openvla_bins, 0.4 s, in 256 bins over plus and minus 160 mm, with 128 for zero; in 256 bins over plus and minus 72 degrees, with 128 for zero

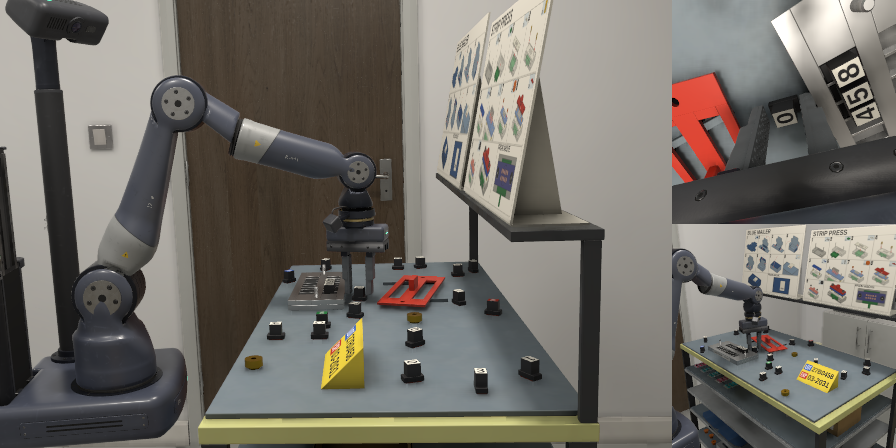R 44 121 1266, 3 99 15, -96 -1 29, 30. Base. Camera 342, -4 -99 -15

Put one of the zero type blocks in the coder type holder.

128 128 128 128 128 128 22 128 128 128
